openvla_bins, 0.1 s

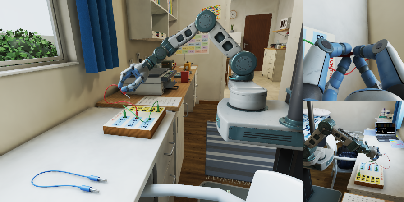R -143 -68 852, -70 66 -26, -62 -39 68, 11, tips 0 -18 157, 12 0 154, 0 12 155, -19 0 157. Base. Camera 1140, -5 -95 -30

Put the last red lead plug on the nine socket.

129 124 139 133 119 139 0 128 128 128 128 128 128 128 128 128 128 128 128 128 128 128
